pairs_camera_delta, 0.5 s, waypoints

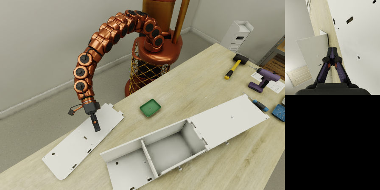R -229 170 686, 35 94 -8, -23 16 96, 0. Camera 1475, 6 -58 -81

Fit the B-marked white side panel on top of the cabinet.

position x=-50 y=-142 z=+107 rotation rx=-20.7 ry=-0.2 rz=-23.5 grip=+30
